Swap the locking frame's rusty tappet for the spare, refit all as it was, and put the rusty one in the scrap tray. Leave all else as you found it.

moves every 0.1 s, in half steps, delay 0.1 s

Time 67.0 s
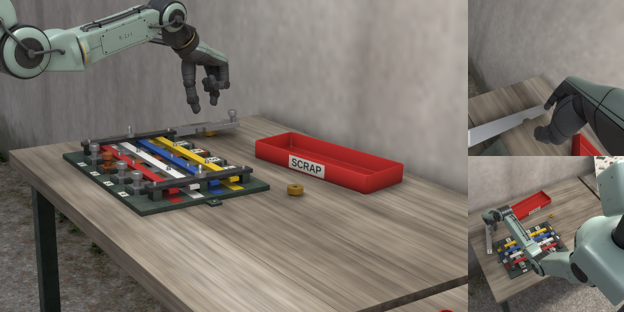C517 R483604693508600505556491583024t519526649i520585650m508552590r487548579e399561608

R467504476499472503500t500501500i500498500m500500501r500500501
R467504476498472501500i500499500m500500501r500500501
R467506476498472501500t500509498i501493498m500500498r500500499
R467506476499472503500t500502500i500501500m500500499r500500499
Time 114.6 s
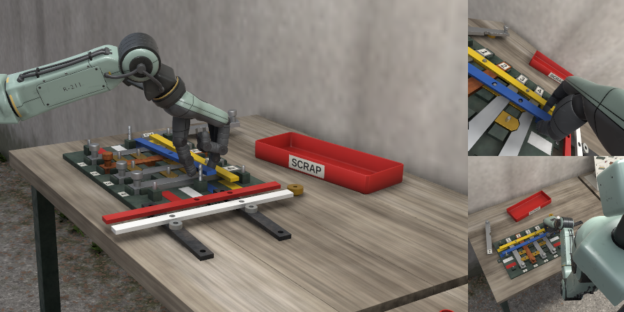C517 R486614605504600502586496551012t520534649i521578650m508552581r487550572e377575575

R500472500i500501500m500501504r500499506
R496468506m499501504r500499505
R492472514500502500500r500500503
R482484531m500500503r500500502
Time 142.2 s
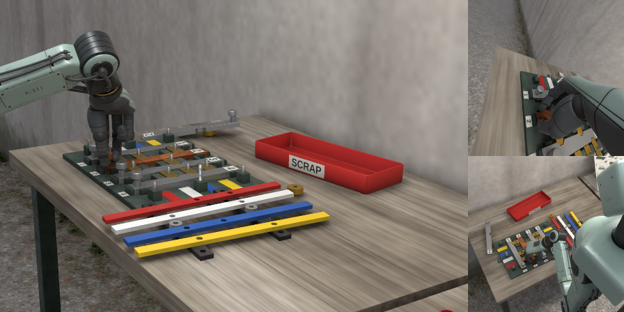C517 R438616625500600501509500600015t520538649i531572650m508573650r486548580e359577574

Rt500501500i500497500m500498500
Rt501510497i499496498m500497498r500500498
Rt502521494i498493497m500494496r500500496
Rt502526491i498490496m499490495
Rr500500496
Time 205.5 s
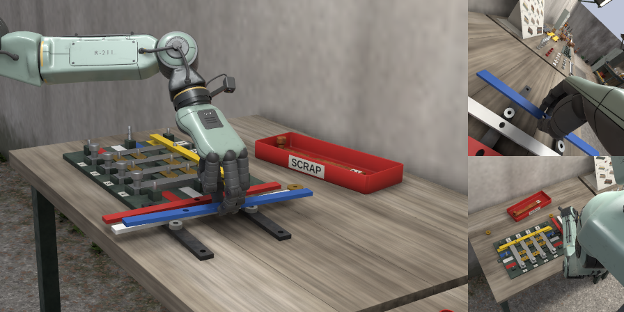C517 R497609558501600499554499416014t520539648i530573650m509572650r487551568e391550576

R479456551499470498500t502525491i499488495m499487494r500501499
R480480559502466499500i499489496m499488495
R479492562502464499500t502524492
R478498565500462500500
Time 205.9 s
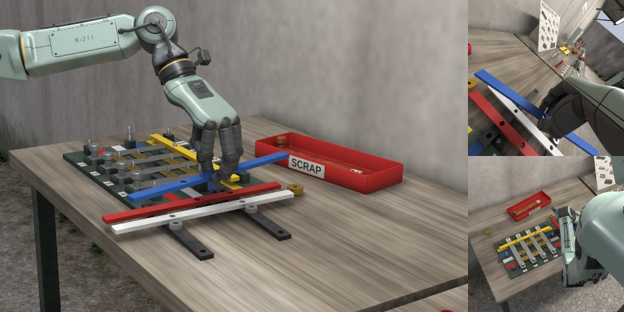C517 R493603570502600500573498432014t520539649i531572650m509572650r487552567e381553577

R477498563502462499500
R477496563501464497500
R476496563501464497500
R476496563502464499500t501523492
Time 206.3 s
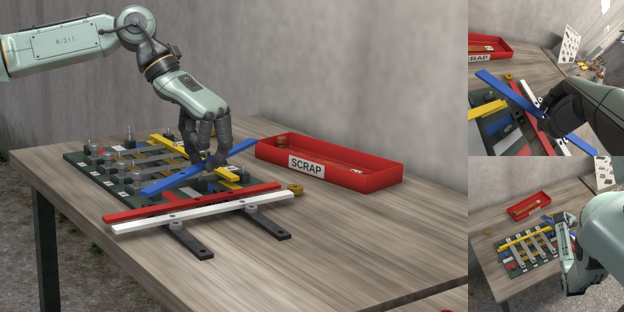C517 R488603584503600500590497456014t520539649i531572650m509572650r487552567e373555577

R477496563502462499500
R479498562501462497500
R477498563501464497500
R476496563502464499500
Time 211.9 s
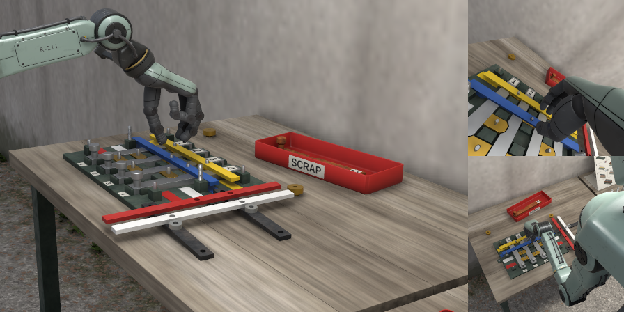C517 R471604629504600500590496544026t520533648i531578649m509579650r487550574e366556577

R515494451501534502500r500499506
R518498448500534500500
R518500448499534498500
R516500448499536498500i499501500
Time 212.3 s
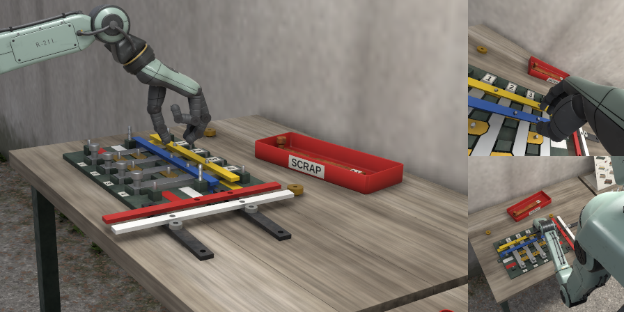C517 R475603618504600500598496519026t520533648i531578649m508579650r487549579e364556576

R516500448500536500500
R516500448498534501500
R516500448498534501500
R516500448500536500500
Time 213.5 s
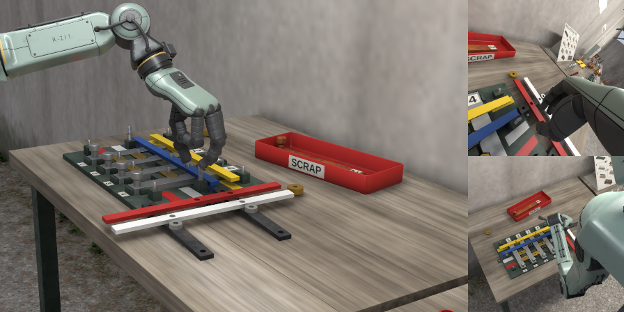C517 R486603583502600499581498441027t520533648i530579649m508579650r487549579e374555578

R518500448500534500500
R516506448498534501500
R515522451498534501500
R514542458501530502500
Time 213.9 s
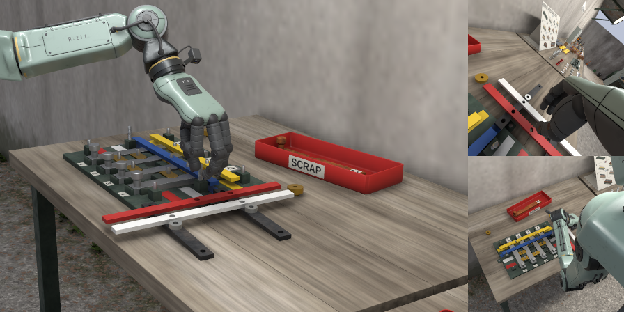C517 R489606571501600499562498422027t520533648i530579649m508579650r487549579e382553578

R511546468500524500500
R508538477500516500500
R502520488
hold
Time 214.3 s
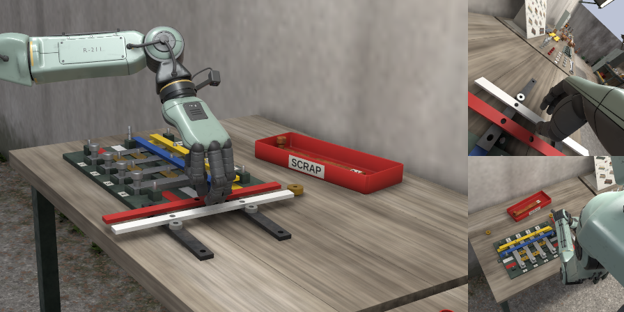C517 R491614566500600499552499414027t520533648i530579649m508579650r487549579e386552578

hold
R500500500
hold
hold
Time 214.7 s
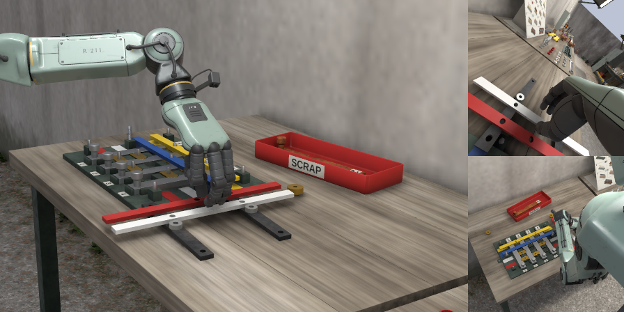C517 R491614566501600499552499415027t520533648i530579649m508579650r487549579e386552578

hold
R501512502
R501524502t500501500m500498500
R501530502498500501500t500504500i500496500m500495500
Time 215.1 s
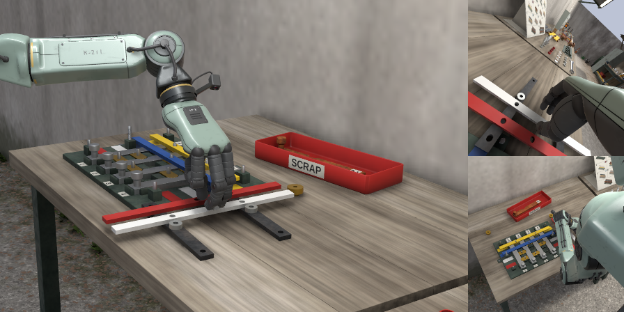C517 R491616566501600499552499414026t520533648i530579649m508579650r487549579e387552578

R501528502i500493500m500495500
R499518503t499504501m500495500
Rt499499500m500495500
Rt500504499i500499500m500498499
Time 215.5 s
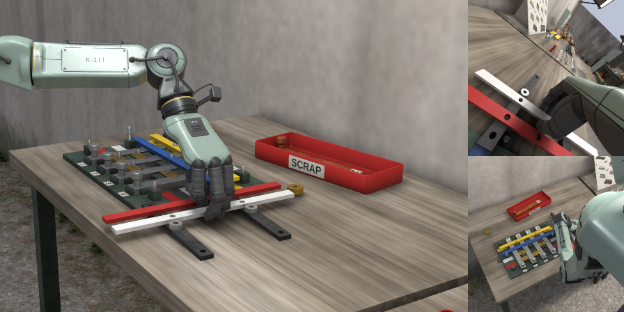C517 R491620566500600498552498415018t519536649i531573650m508573650r487549579e388551578

Rt502515495i499494498m500494497r500500498
Rt503525492i498490497m499490495r500500496
Rt503526490i498488495m499488494
R500490500t503526490i498487495m499487494r500500497
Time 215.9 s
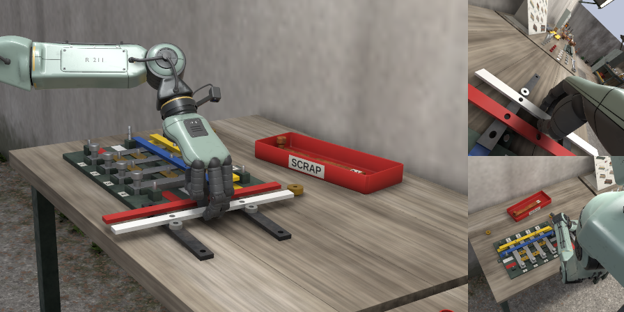C517 R491620567500600498552498415014t520539648i530572649m508572650r487549576e387551578

R500474500t503526491r500500497
R500452504499498498500t503525491r500500497
R494428513500492500500r500501497
R488428524500482500500r500501497
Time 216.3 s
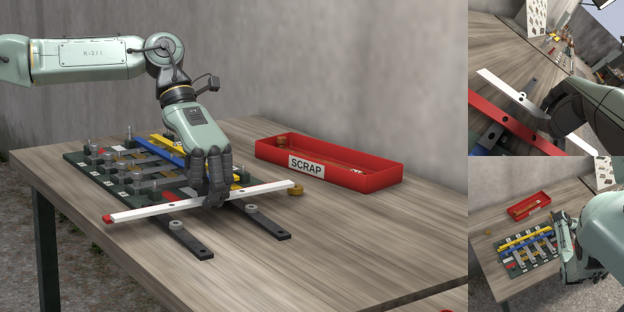C517 R491611568501600498554498416014t520539648i530572649m508572649r487549572e385552578

R482448535500474500500
R476474544502468499500r500501497
R476488548502464499500
R475496551500464500500
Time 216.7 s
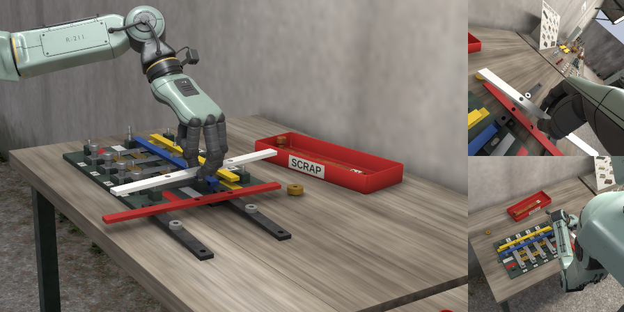C517 R486604577501600499572498431014t520539648i530572649m508572649r487550569e376554578

R477498550499464498500t502526491r499501499
R475498551501462497500
R474496549502464499500
R474496549502464499500
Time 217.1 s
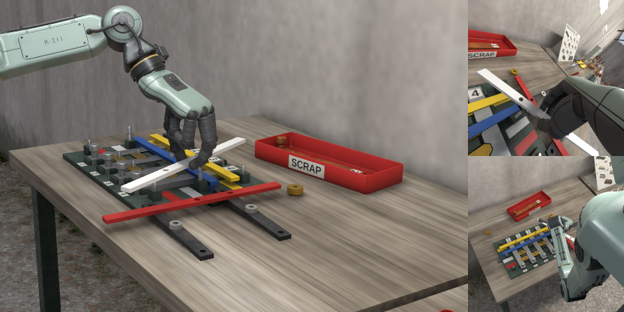C517 R481604588503600499589497454014t520539648i530572649m508572649r486551568e367556576

R477496550502464499500
R476498548502464499500
R477496550501464497500
R474498549500464500500
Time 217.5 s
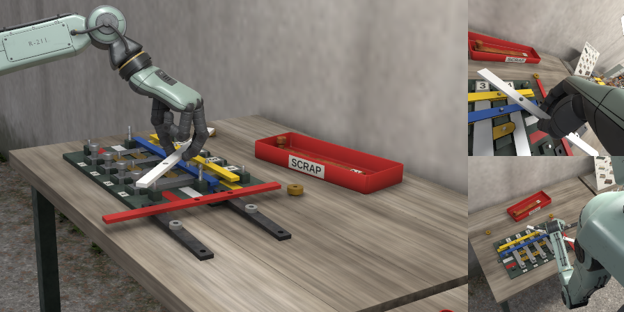C517 R475604600504600500598496481014t520539648i530572649m508572649r486551568e361556575

R474496549500462500500
R475496551502462499500
R475496551502464499500
R476496548501464497500
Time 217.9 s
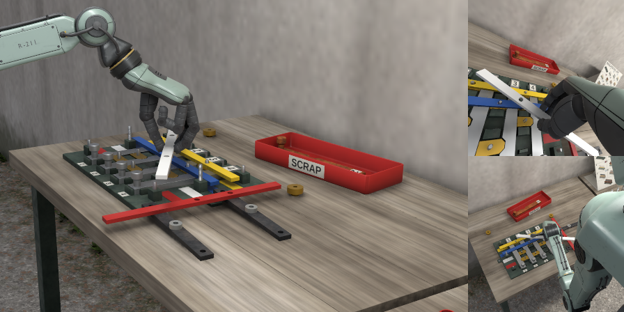C517 R470603611504600501599496509014t520539648i530572649m508572649r486551568e357556574

R474498549499464498500
R474496549500464500500
R476496548502464499500
R478496547502466499500
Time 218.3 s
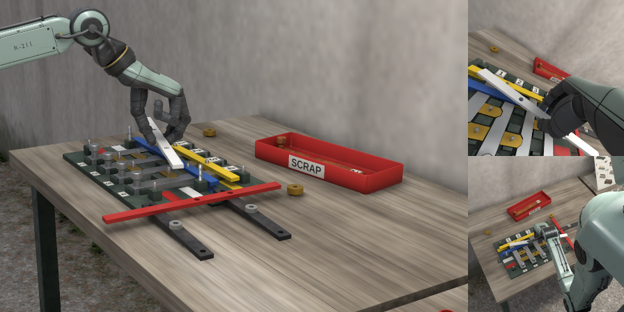C517 R464603622505600502593494537014t520539648i530572649m508572649r486551568e356556573

R479498540500470500500
R486508529500478500500
R491528516502488499500
R497540508502494499500
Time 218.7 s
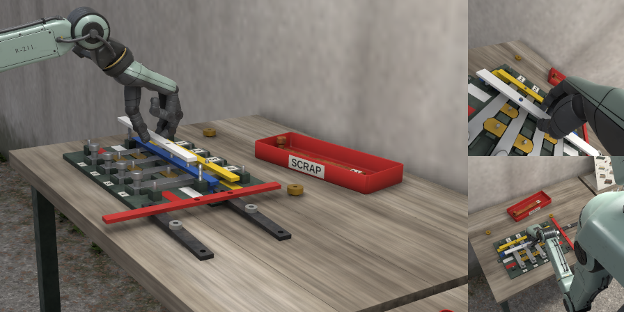C517 R461606629506600502585494552014t520539648i530572649m508572649r486551568e356556573

R498542501
R500530500
R499512498
hold
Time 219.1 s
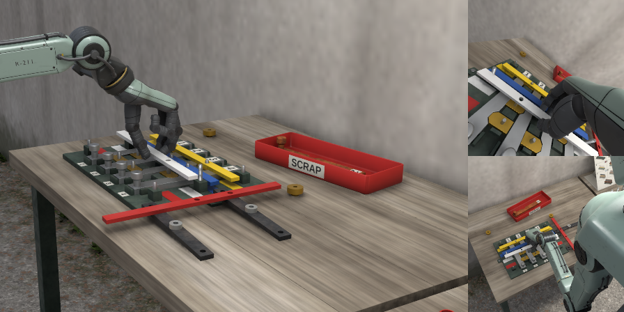C517 R461614629505600503585494553014t520539648i530572649m508572649r486551568e356556573

hold
hold
hold
R501498502499498503500
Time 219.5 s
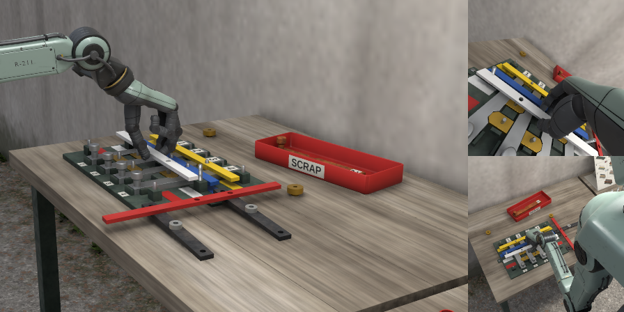C517 R461613629505600503585494553014t520539648i530572649m508572649r486551568e356556573

R499500503498498505500
R499500503498498505500
R499502503497496503500
R498506501
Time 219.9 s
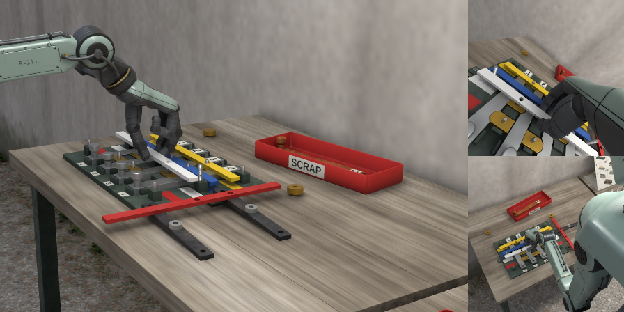C517 R461614629502600501584497555014t520539648i530572649m508572649r486551568e357556574

R498510501
R500510500
R500506500
hold
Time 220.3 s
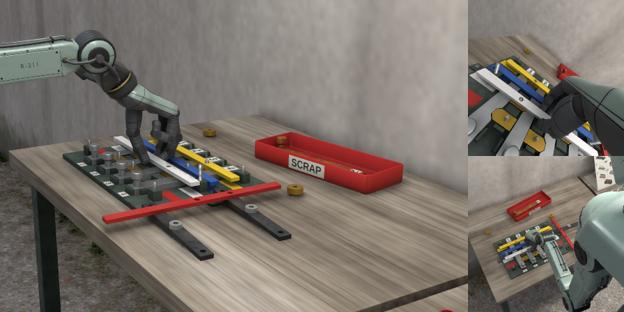C517 R460617629502600501583498555014t520539648i530572649m508572649r486551568e358556574

hold
hold
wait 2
R500500500t500513496i500493498m500494498
Rt501500500i500499500m500499500
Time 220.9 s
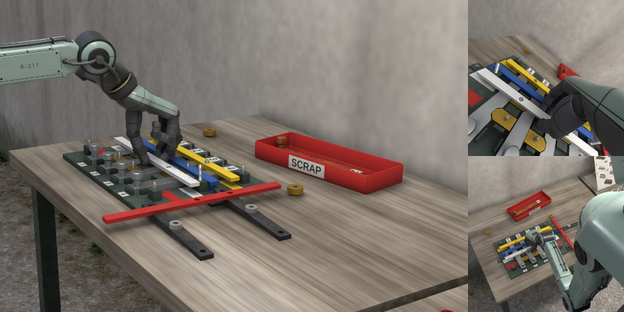C517 R460617629502600501583498555014t520539648i530573649m508572650r486551568e358556574

Rt500499500i500501500m500501500
hold
Rt500500499i500501499m500500499
Rt500499500m500501500
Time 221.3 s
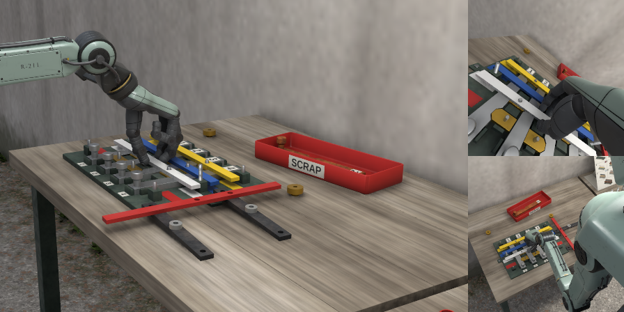C517 R460617629502600501583498555018t520537648i530575649m508574650r486551568e358556574

Rt500496500i499504500m500504500
hold
Ri500501500m500504499
hold
Rt500501500
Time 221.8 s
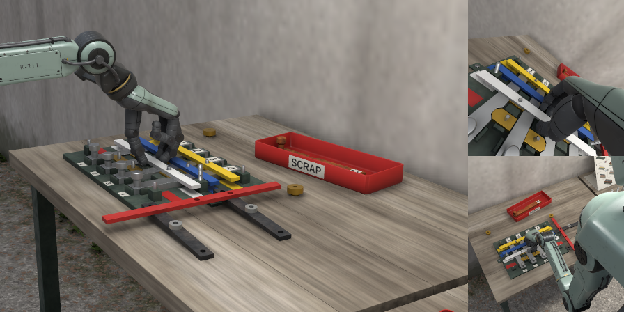C517 R460617629502600501583498555025t520533648i530577649m508577649r486551568e358556574

hold
Rm499501501
hold
Rm500500501
R500492500
R499476498501502502500
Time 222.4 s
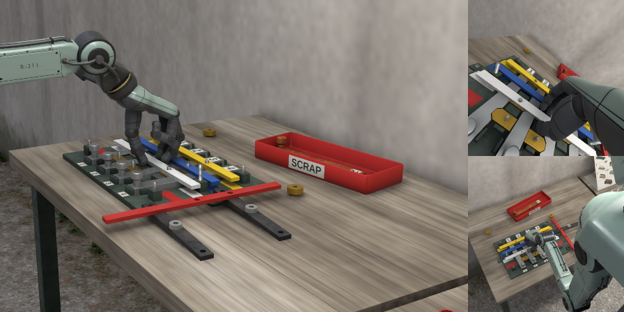C517 R460616629502600501583498555024t520534648i530577649m508578650r486551568e358556574

R503464492501506502500t500499500r500499504
R508460486500512500500i500501501r500499506
R510466477500520500500r501499506
R515482468500528500500r501499506
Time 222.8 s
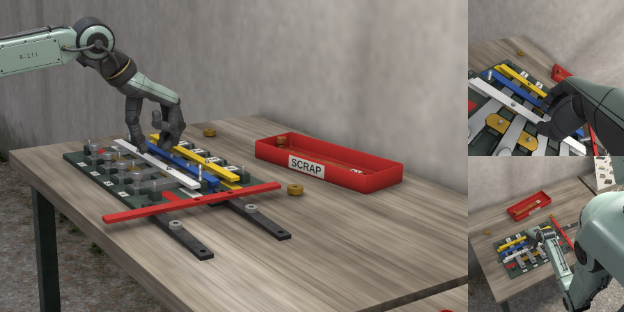C517 R462608626502600501588498547026t520533648i530578650m508578650r486550573e357556574

R520494462500532500500i501501500r500499505
R519498460500534500500r500499504
R518498458500536500500
R518498458498536501500
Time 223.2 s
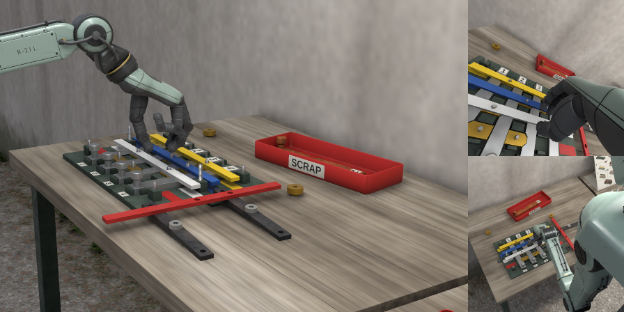C517 R466607618502600502597498523026t520533648i531579650m508578650r487549579e357556573

R519496460498536501500r500500501
R521496460497534499500
R521498460497534499500
R519498460500536500500
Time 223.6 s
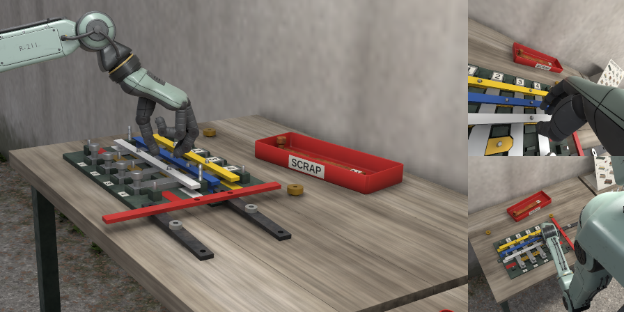C517 R470607608502600500600498496026t520533648i531579650m508578650r487549580e359556574

R519496460500536500500
R521496460498534501500
R519496460498534501500
R519496460497536499500
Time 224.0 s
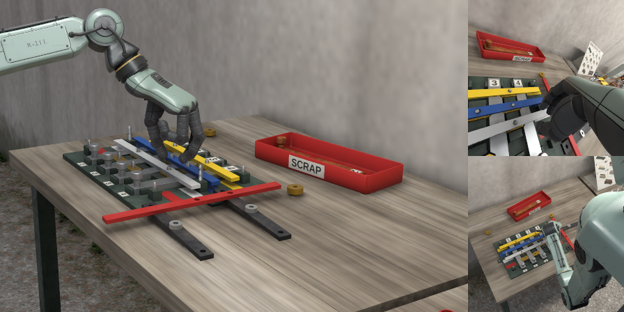C517 R475606599502600500595499469026t520533648i531579650m508578650r487549580e363556576

R518496458497536499500
R521496460500534500500
R521498460500534500500
R519498460498534501500
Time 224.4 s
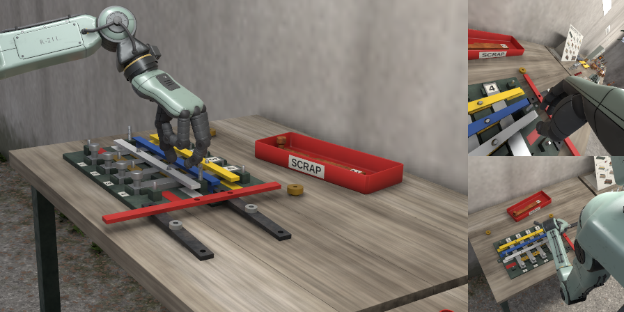C517 R479605590502600500583498444026t520533648i531579650m508578650r487549580e369555577

R519496460498534501500
R521496460500536500500
R519506460500534500500
R518522463498532501500
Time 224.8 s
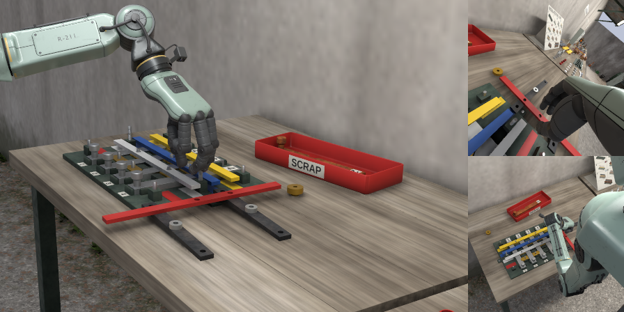C517 R483605581502600500565499424026t520533648i531579650m508578650r487549580e377554579

R514534469498526501500
R511536479498518501500
R506528487500512500500
R502512495
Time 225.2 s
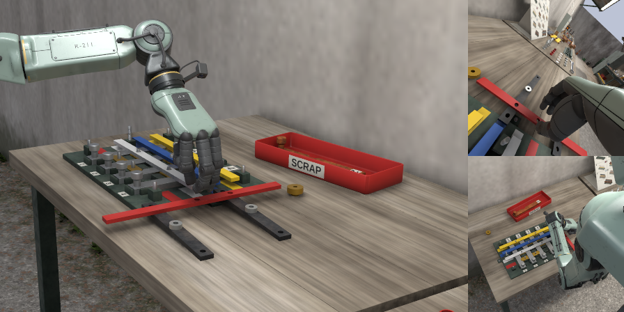C517 R486613576501600499552499415026t520533648i531579650m508578650r487549580e382553580

R500502500
hold
hold
hold
R500512500
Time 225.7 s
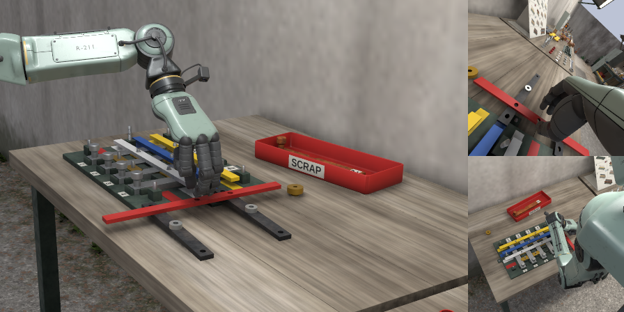C517 R486613576501600499552499415026t520533648i531579650m508578650r487549580e382553580

R500524500t500501500i500498500m500499500
R498530501t500504500i500495500m500495500
R499528503
R501516502t500504500i500495500m500495500
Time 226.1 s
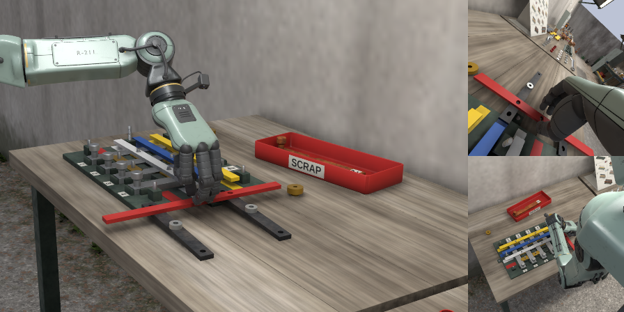C517 R486618576501600499552499415020t520536648i531576650m508575650r487549580e383553580

Rt500503500i500495500m501500500
R500500500t500503499i499498499m500498499
Rt501514496i498494498m500493497r500500497
R498500501498500501500t502524492i498489496m499489495r500500496
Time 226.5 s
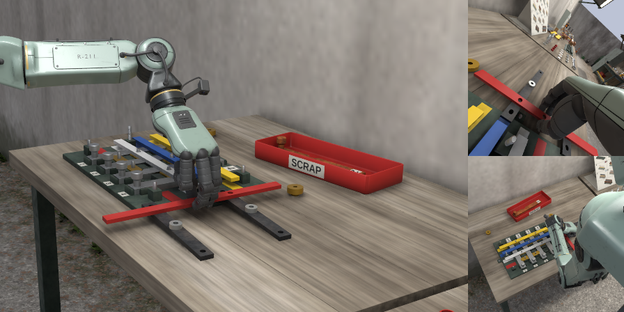C517 R486619576501600499552499415016t520538648i531573650m508573649r487549579e383553580

Rt503525491i498487496m499488495
R500492500t503525491i498486495m499487494r500500497
R500476500r500500497
R498454505500494500500r500500497
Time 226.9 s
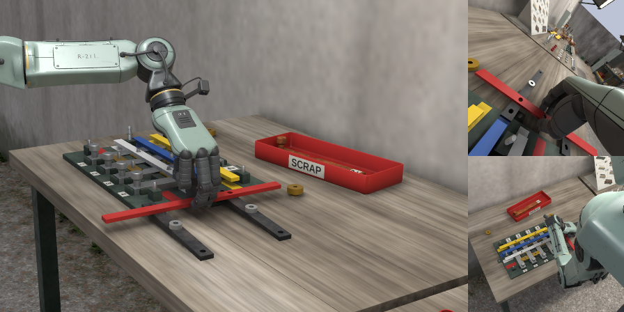C517 R486618576500600498552498415014t520539648i531572650m508572649r487549574e383553580

R492430512500488500500m499487495r500501497
R484426519501480497500
R477446528502472499500r500501497
R473472534500468500500
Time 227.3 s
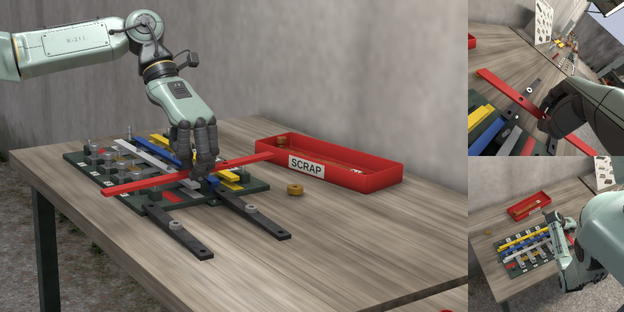C517 R483605579502600499562498421014t520539648i531572650m508572650r487550571e378554579

R473490536500466500500t502526490r500501497
R472502537500464500500
R472502539501464497500
R472502537501464497500
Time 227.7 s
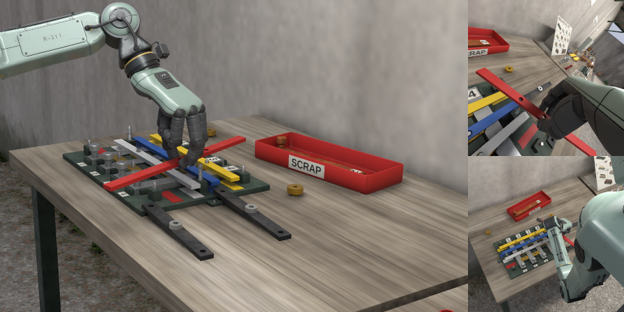C517 R477604589503600499583497444014t520539648i531572650m508572650r487551568e366556576

R472500537502464499500
R473500536502464499500
R473502536499464498500
R472502537499466498500
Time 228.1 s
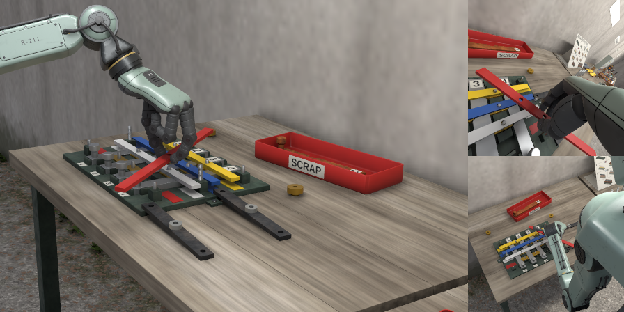C517 R471604596503600500594497465014t520539648i531572650m508572650r487551568e360556574

R472500537502466499500
R471500535502464499500
R473500534501464497500
R473502536502464499500
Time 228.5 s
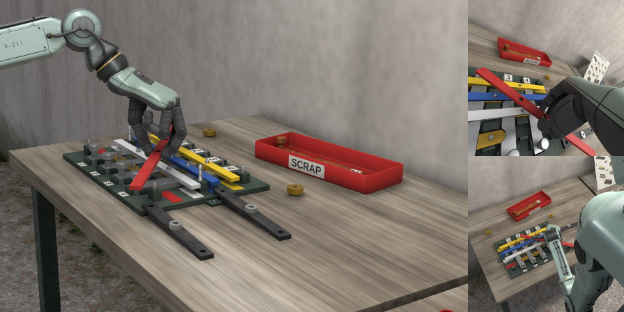C517 R465605604505600501600495492014t520539648i531572650m508572650r487551568e352556572

R472500537500464500500
R472500537499464498500
R473500536501464497500
R473500536502466499500
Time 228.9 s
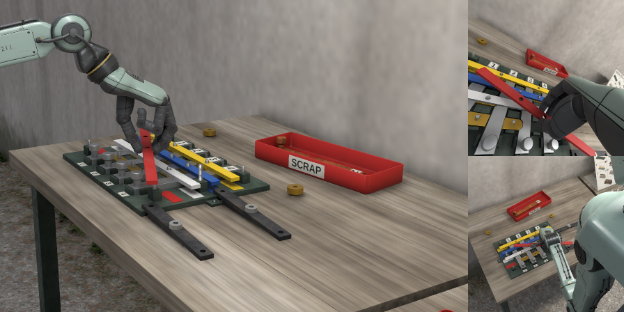C517 R458606614506600502597494524014t520539648i531572650m508572650r487551568e347556569

R472500537500466500500
R475506534500466500500
R477514528500470500500
R483524522502478499500
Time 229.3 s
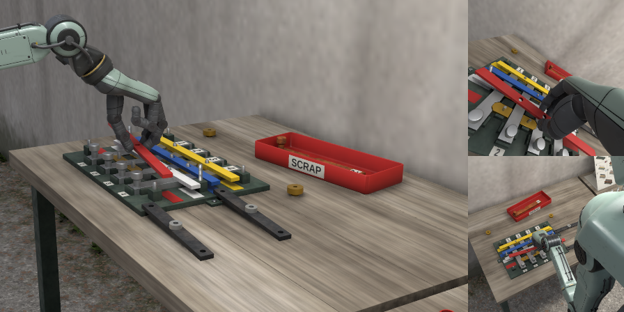C517 R453608621506600502588494547014t520539648i531572650m508572650r487551568e345555569

R490532513502488499500
R495526504500494500500
R498512501
R500500500
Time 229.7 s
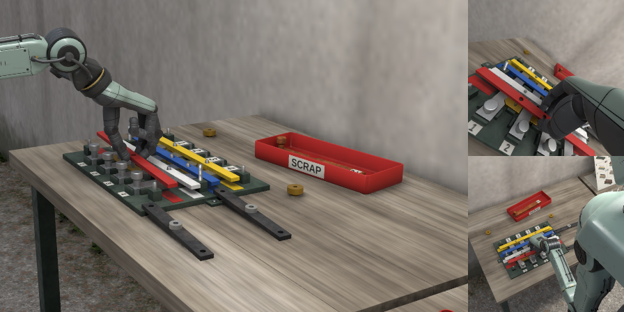C517 R451614623506600503585493553014t520539648i531572650m508572650r487551568e345555569

hold
hold
hold
R499498503498500501500
